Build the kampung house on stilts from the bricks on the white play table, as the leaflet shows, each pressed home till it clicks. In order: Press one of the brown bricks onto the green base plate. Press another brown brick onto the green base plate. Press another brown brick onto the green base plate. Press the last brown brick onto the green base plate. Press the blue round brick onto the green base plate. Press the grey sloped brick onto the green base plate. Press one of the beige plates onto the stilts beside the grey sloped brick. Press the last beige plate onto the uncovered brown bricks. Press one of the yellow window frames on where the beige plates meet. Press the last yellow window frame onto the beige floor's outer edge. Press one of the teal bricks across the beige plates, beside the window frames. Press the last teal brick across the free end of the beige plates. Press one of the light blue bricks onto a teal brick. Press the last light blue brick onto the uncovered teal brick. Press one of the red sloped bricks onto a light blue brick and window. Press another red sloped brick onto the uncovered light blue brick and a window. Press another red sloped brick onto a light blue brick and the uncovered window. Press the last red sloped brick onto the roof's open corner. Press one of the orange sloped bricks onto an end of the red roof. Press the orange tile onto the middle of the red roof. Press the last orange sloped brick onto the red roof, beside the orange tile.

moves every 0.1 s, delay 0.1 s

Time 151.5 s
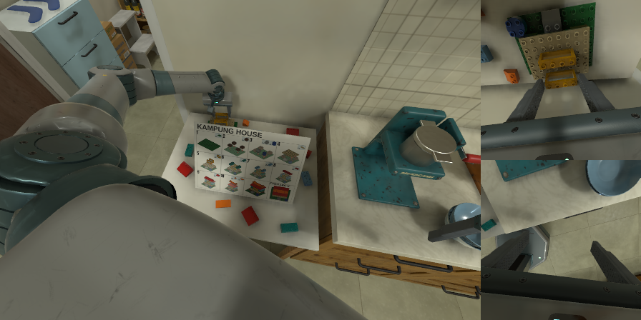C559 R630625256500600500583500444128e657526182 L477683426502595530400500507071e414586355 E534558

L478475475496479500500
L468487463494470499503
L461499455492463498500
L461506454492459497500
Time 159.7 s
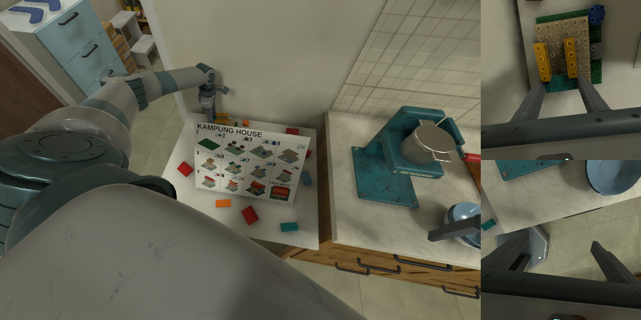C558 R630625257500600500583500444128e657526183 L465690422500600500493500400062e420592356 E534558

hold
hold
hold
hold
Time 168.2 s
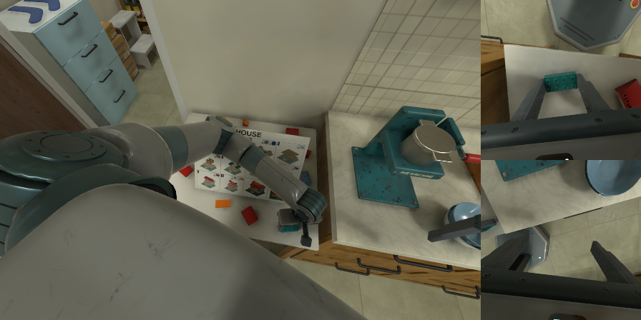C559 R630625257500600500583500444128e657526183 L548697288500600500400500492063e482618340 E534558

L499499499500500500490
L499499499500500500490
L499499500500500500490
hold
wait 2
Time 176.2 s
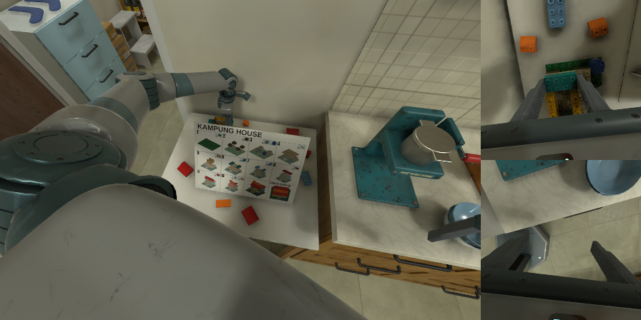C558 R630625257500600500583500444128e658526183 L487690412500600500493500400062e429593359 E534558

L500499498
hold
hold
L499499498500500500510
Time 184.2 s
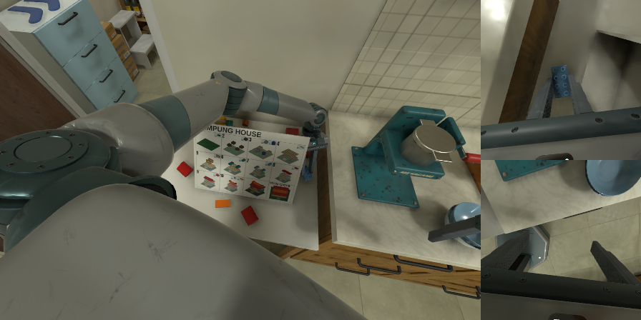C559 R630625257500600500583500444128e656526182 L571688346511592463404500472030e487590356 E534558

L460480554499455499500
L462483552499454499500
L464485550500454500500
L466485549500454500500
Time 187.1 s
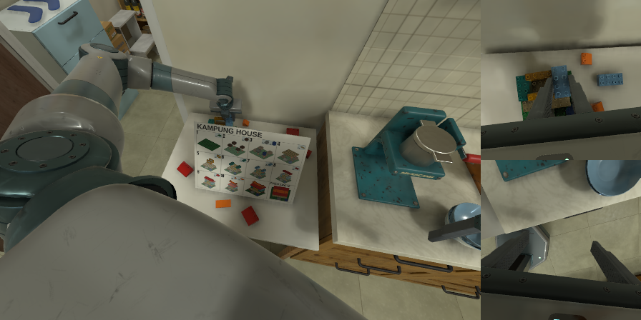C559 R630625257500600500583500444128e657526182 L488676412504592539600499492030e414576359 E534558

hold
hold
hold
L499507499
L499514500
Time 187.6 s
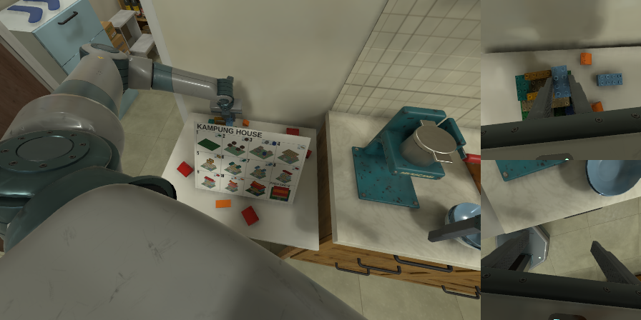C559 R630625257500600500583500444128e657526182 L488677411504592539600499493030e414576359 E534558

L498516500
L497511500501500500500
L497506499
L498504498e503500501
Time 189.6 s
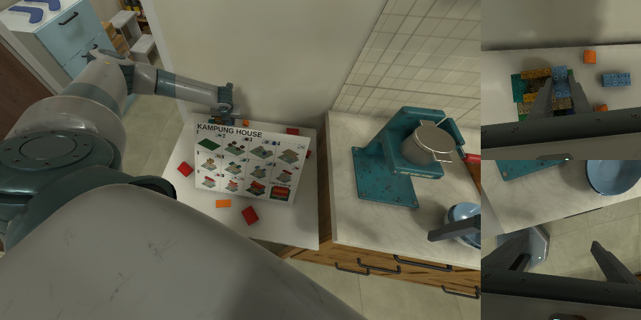C559 R630625257500600500583500444128e658526183 L487683412503591540600500493030e416579359 E534558

hold
hold
hold
hold
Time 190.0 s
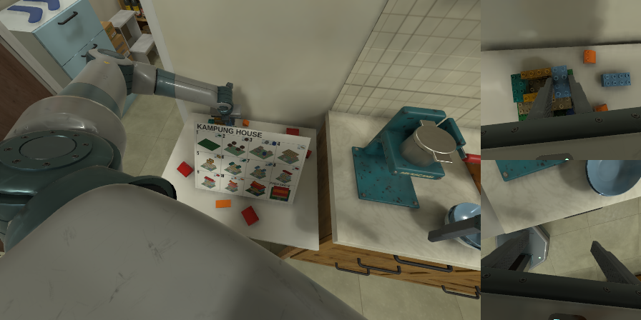C559 R630625257500600500583500444128e657526182 L487683412503592540600500493030e416579359 E534558

L500500499499500500510
L500500499499500500508
hold
hold
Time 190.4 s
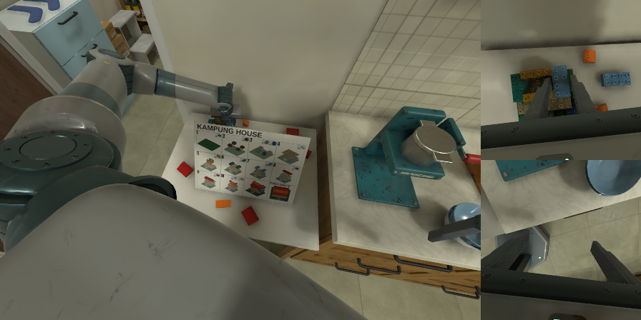C559 R630625257500600500583500444128e657526182 L488684411503592539600500493038e416579359 E534558

L499497499
L499490499
L501482499
L509473498497501500500
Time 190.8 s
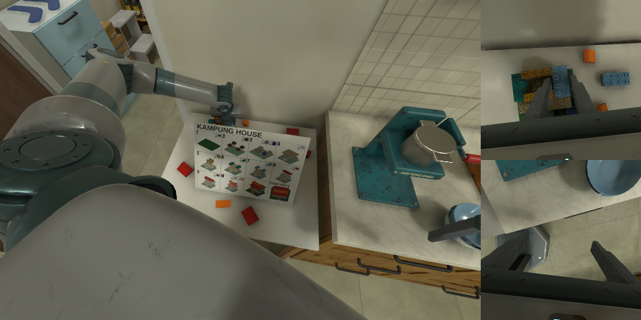C559 R630625256500600500583500444128e657526182 L487682411503592539600500493038e416579359 E534558

L521470496493501500500
L540480494487502501500e536492515
L556497491482502502521e559501518
L566515490479503503500e579511517
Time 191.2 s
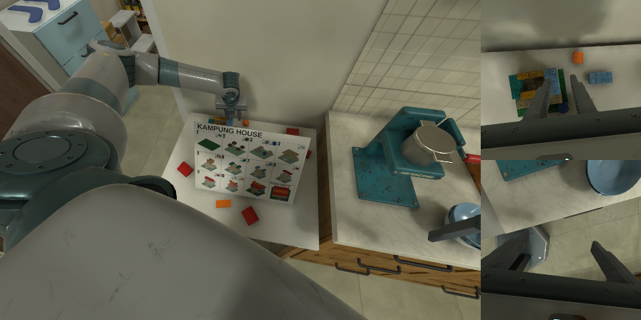C559 R630625257500600500583500444128e658526182 L496674410503595530600499491038e419575361 E534558

L565526489479503503533
L553533490482503502500
L537536491486502501500
L519531494492501500500
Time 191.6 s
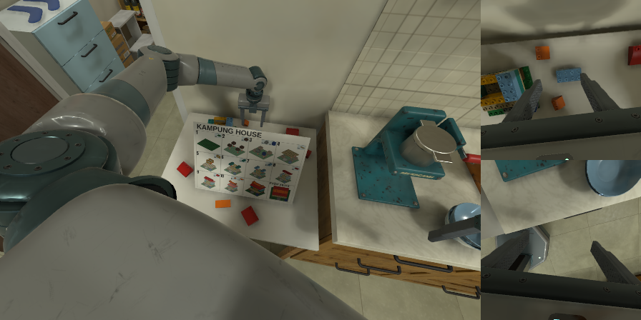C559 R630625256500600500583500444128e657526182 L517683407500600506599500488079e445580365 E534558

L507523497496500500500
L500512499
hold
hold
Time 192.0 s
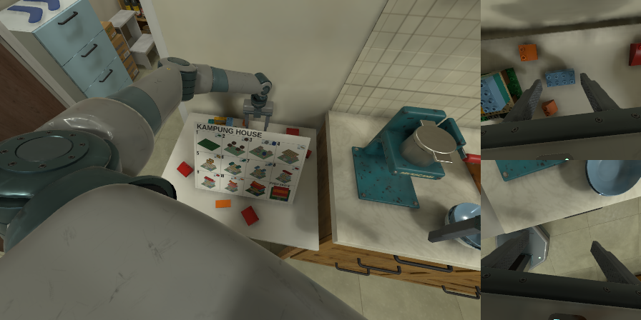C559 R630625256500600500583500444128e657526182 L521691406500600500599500487079e456587363 E534558

hold
L499505500500501500500
L499510500
L499514499500501500500
L499513499
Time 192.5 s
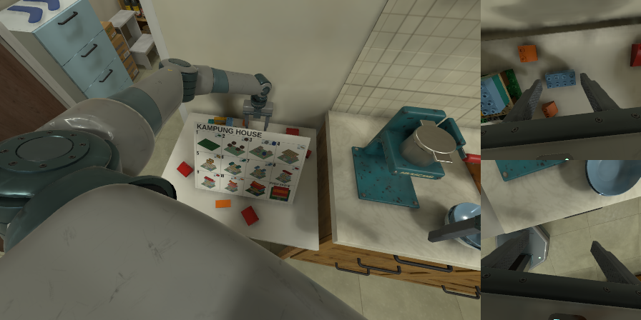C559 R630625256500600500583500444128e657526182 L520693406500600500599500487079e457588363 E534558

L499510500
L499506500
hold
L499501499
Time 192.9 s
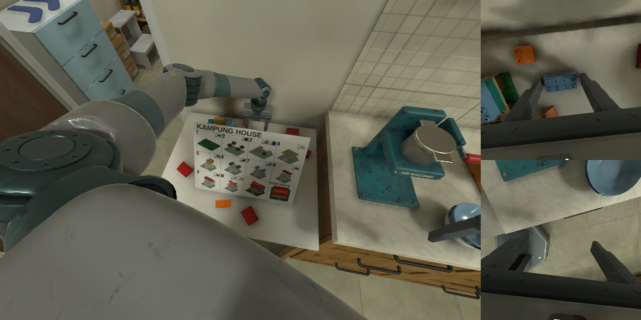C559 R630625256500600500583500444128e657526182 L520697406500600500599500486079e458590362 E534558

hold
L499499499500500500460
L500499499500500500460
L500499499500500500460
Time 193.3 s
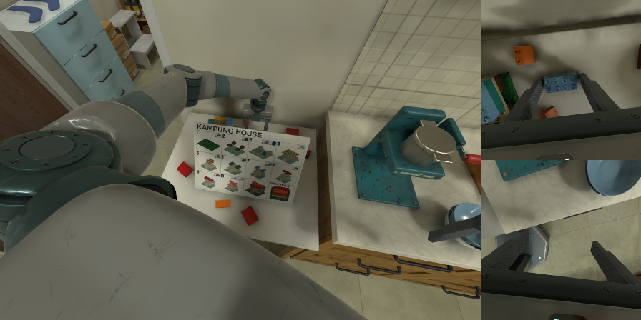C559 R630625256500600500583500444128e657526182 L520697406500600500599500486063e459591362 E534558

L499499499500500500490
L499499499500500500490
L499499499500500500490
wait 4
L498490499500502500500
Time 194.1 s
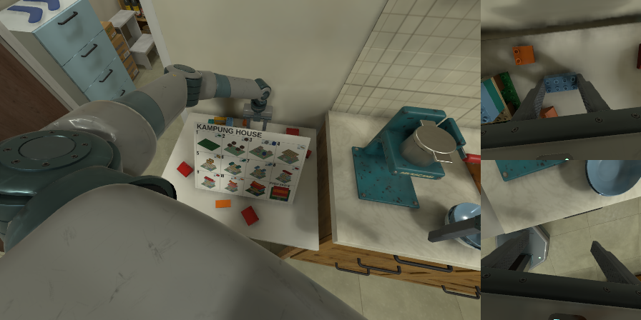C559 R630625256500600500583500444128e657526182 L521697406500600500599500486062e459591362 E534558

L495479500500505500500
L484463502500514500500e476477509
L471452503500525500500e462468511
L458447504500535500500e451463510
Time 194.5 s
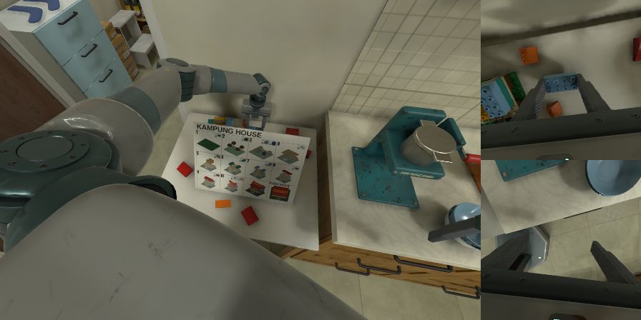C559 R630625256500600500583500444128e657526182 L518690407500600500597500476062e455587363 E534558

L449448505499541500500
L444455506499545500500
L442461506499546500500
L440472506500546500500
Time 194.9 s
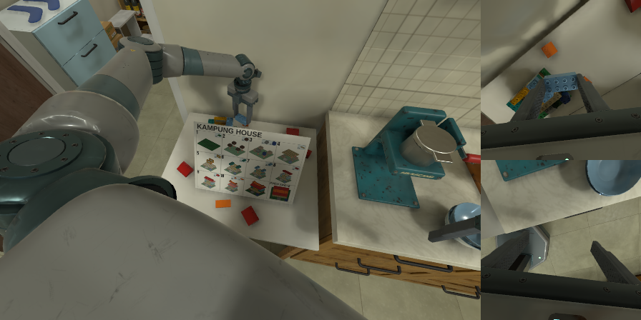C559 R630625256500600500583500444128e657526182 L501672409500600500574500433062e436575366 E534558

L437481507500546501500
L432495507500546501500e458488489
L431506507500544501500
L439518506500537500500
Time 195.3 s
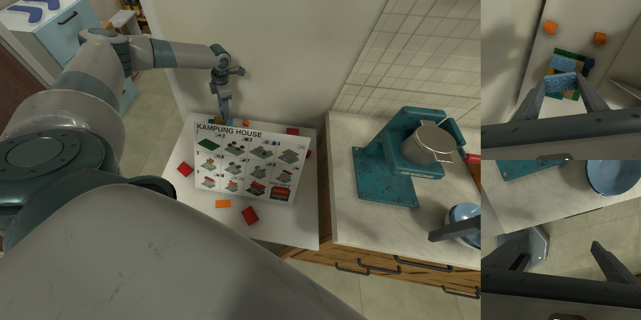C559 R630625256500600500583500444128e657526182 L479667411500600500527500404062e418569362 E534558

L453525505500529500500
L472526503500518500500
L487521501500510501500
L496512500
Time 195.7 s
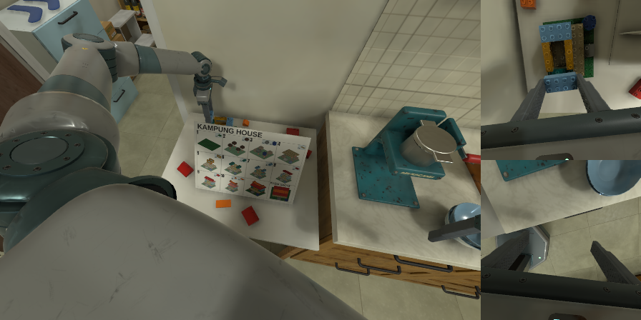C559 R630625257500600500583500444128e658526182 L464675413500600500495500400062e410570359 E534558

hold
L500499499501500500500
hold
hold
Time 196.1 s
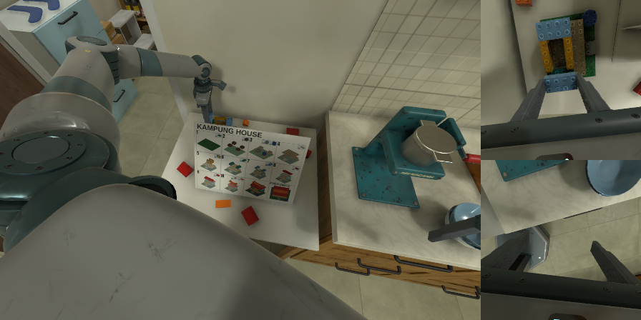C559 R630625256500600500583500444128e657526182 L463678413500600500493500400062e410571358 E534558

L500507499
L501515499
L502517499
L502512499
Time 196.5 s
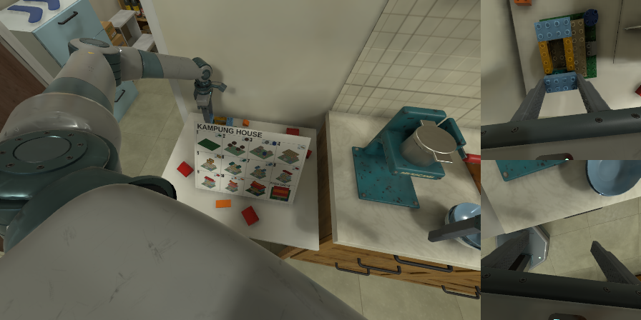C559 R630625257500600500583500444128e657526182 L463681413500600500493500400062e411572359 E534558

L502506499
L501504499
L500502500
L500500501
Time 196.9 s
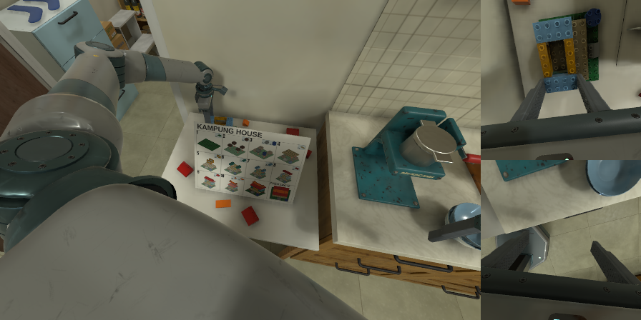C559 R630625256500600500583500444128e657526182 L464684413500600500493500400062e413574359 E534558

L501499500
L501499498
L500499496
L499500496
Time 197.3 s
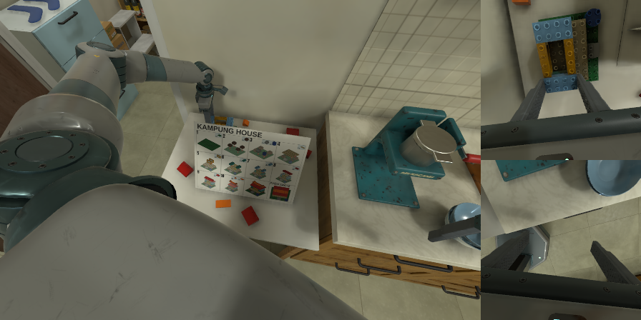C559 R630625257500600500583500444128e657526182 L464684413500600500493500400062e413575359 E534558

L498503498
L499506500
L499509500
L499512500
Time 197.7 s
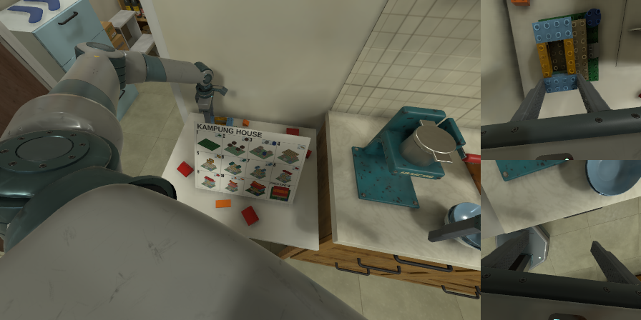C559 R630625257500600500583500444128e657526183 L464684414500600500493500400062e413575359 E534558

L499513500
L499512500
L498506500
L498500500e500496501
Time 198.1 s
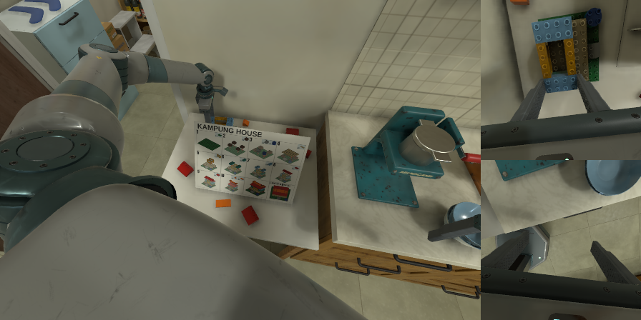C558 R630625257500600500583500444128e657526183 L464685414500600500493500400062e414576360 E534558

L498499500
hold
hold
hold
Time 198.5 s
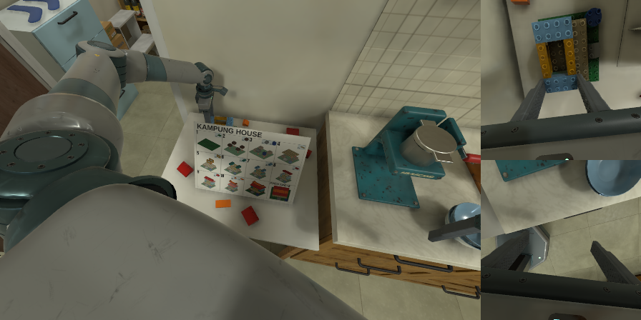C559 R630625257500600500583500444128e657526182 L464685413500600500493500400062e413574359 E534558

hold
hold
hold
L500499499500500500510
L500499499500500500508
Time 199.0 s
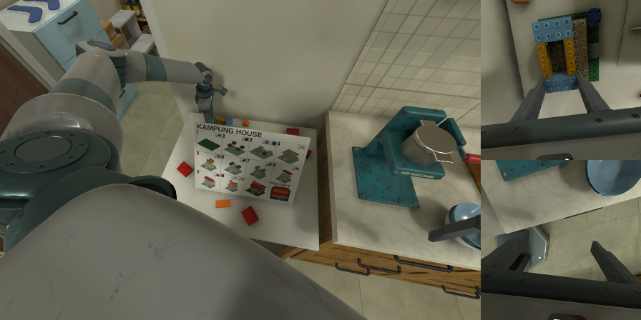C559 R630625256500600500583500444128e657526182 L464685413500600500493500400067e413574359 E534558

hold
hold
L500494499
L500486499
L505477497500498500500
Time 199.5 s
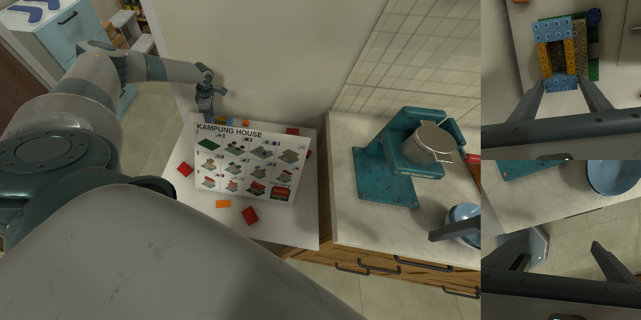C559 R630625256500600500583500444128e657526182 L464684413500600500493500400070e413573359 E534558

L516471494500496500500
L534474488500493500500
L552482483500489500500
L565494478500486500503e537504513
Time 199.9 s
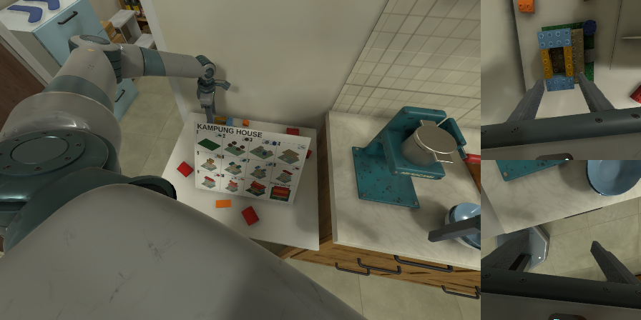C559 R630625257500600500583500444128e658526182 L471675411500600500499500400070e415571360 E534558

L571501476500483500500
L572504475500482500504
L571505475500480499500
L572506475500479499500
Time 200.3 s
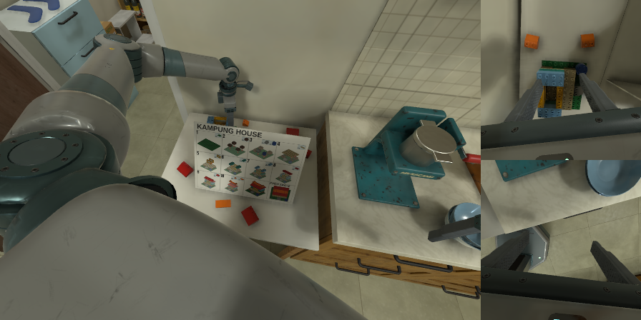C559 R630625257500600500583500444128e657526182 L492675404499600500516501401075e425573364 E534558

L571506475500479499500e557513506
L572506476500478500504e562512504
L572505477500478500500e562512500
L572506476500478500500e566513497
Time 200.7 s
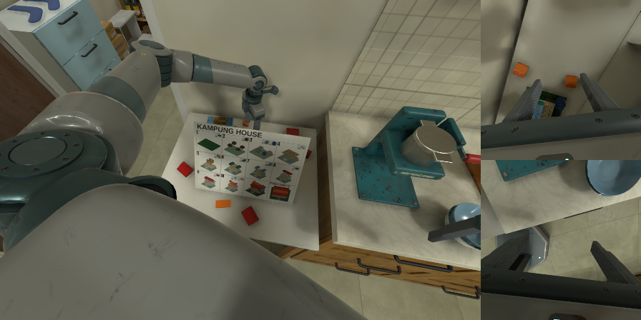C559 R630625256500600500583500444128e657526182 L517678396500600500540500409079e444577366 E534558

L571506475500479499500
L571506475500479499500
L571505476500480499500
L571506476500481500500
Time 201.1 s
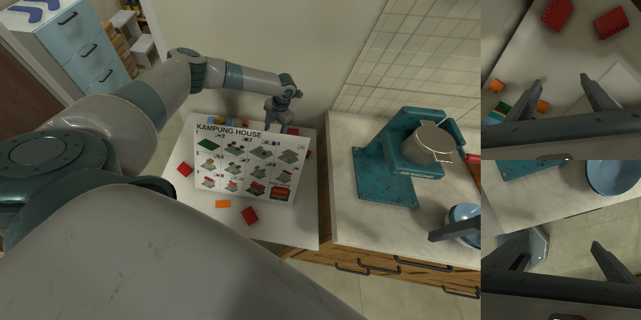C559 R630625256500600500583500444128e657526182 L546681387500600500565500424079e472583363 E534558

L570507477501483500500
L564512478501485500500e570512470
L552518482501488499500e561513469
L536521487501492499500
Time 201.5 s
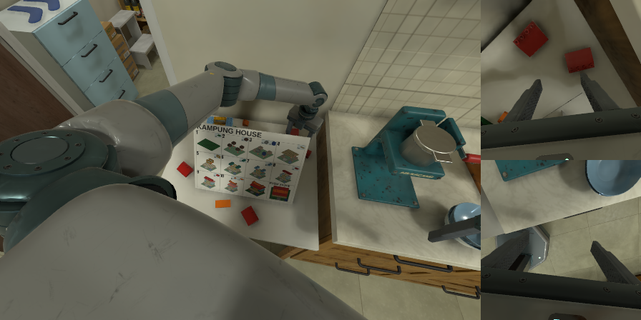C559 R630625256500600500583500444128e657526182 L567683380499600500578500438079e490587356 E534558

L518521493501495499500
L506515497
hold
hold
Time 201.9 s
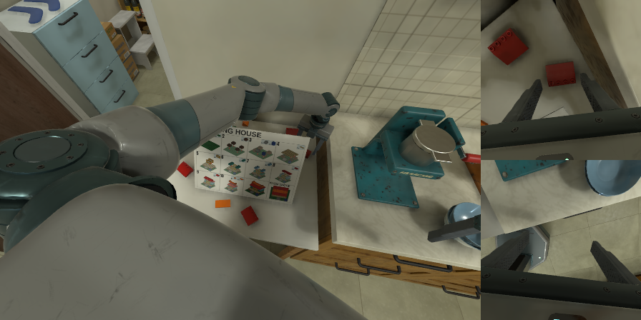C559 R630625257500600500583500444128e657526182 L577691377500600500583500445079e502591349 E534558

hold
hold
hold
hold
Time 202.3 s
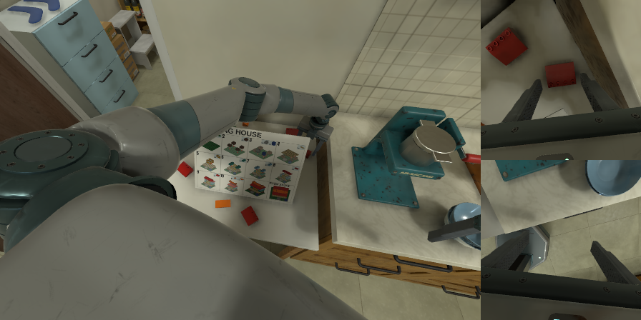C559 R630625256500600500583500444128e657526182 L577691376500600500583500444079e502592348 E534558

L498498501
hold
hold
hold
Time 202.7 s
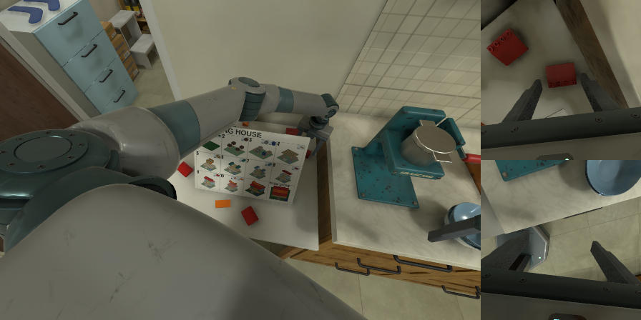C559 R630625256500600500583500444128e657526182 L577691377500600500583500444079e502592348 E534558

L499505499500499500500
L499510499
L499514499
L499513499
L499511499
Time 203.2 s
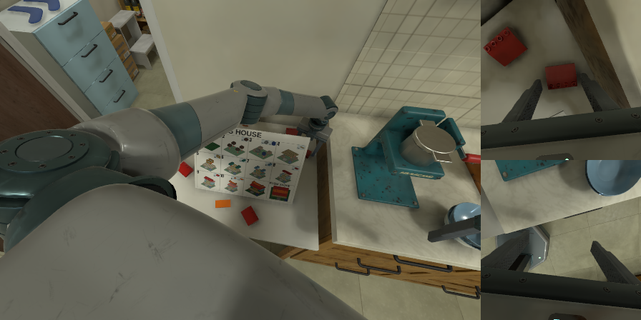C559 R630625256500600500583500444128e657526182 L577694377500600500584500445079e504593347 E534558

L498508499
hold
hold
hold
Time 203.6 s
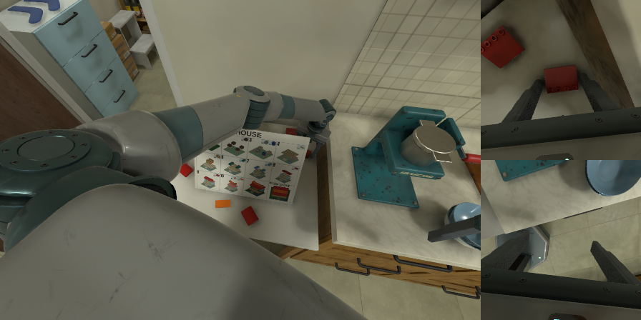C559 R630625256500600500583500444128e657526182 L577698377500600500584500445079e505595345 E534558

L499499499500500500460
L499499499500500500460
L499498499500500500460
L498498499500500500490
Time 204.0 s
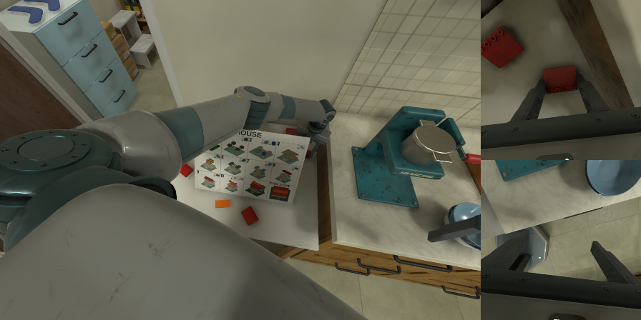C559 R630625256500600500583500444128e657526182 L577698377500600500584500445062e506595344 E534558

L498498500500500500490
L498499500500500500490
hold
hold
hold
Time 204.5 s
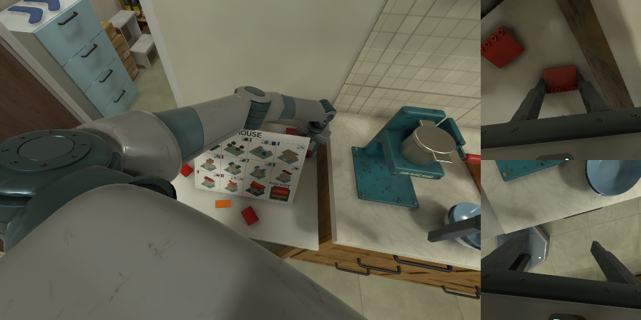C559 R630625256500600500583500444128e657526182 L577698377500600500584500445062e506595344 E534558

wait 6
L498499498
hold
hold
hold
L497491499
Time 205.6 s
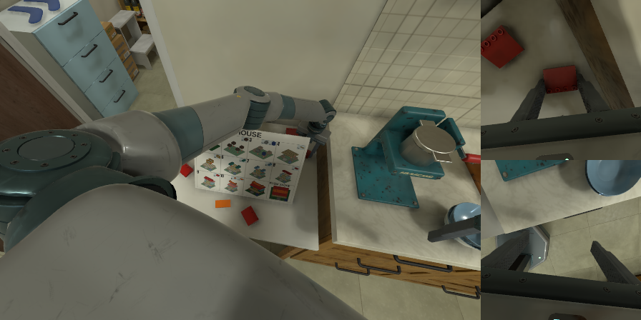C559 R630625256500600500583500444128e657526182 L577698377500600500584500445062e506595344 E534558

L495483501500499500500
L484473506500497499500
L469469512499495499500e462482530
L452471519499494500500
